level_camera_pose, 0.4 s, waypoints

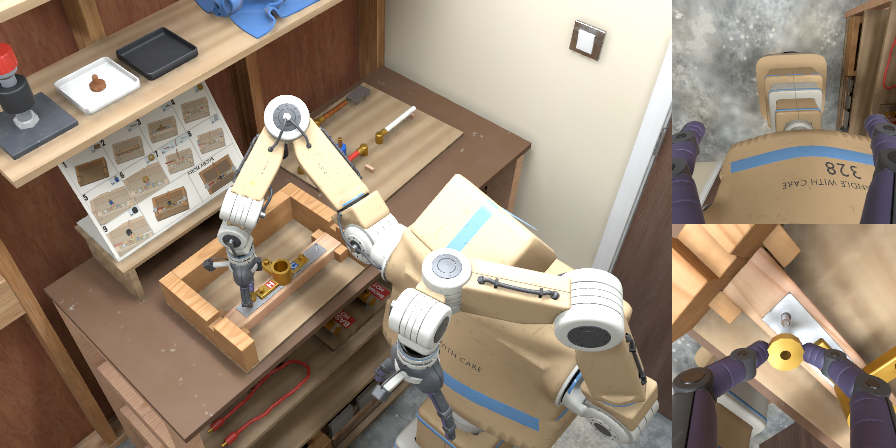R -259 1344 1010, -1 100 0, -2 0 100, 22, tips 0 -19 145, 0 20 146. L 80 1051 569, 0 100 0, -71 0 71, 126, tips 0 75 146, 0 -74 147. Base. Camera 1446, -3 74 68, 100 4 0
R435836503499600500498500600022t500500500i500500500 L520763392500600500429500571126t500500500i500500500 B500500500

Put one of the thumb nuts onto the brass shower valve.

R431838502499600500498500600008t500514495i500480493
